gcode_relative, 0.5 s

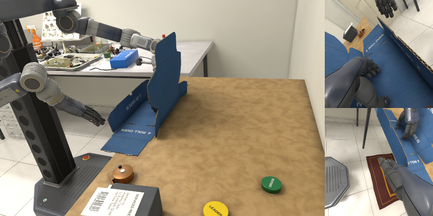R 351 -221 808, -32 -5 -95, 63 73 -25, 29, tips 56 104 74, 27 143 97, 4 154 102, -18 145 98, -40 122 85. L 581 39 777, 13 -1 -99, -4 100 -2, 65, tips 14 -6 124, 21 -86 125, 4 -85 125, -13 -86 122, -28 -88 109. Base. Camera 990 -797 1246, -38 80 -46, 92 37 -12

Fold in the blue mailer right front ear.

T1 G91 G1 X8.1 Y0.0 Z-1.0 A1.1 B0.4 C-0.5 S29.2
T2 G91 G1 X0.0 Y0.0 Z0.0 A0.0 B0.0 C0.0 S48.4
T2 M100 (thumb) -1.4 -7.5 -1.9
T2 M100 (index) 0.2 7.3 -0.1
T2 M100 (middle) 0.0 3.3 0.0
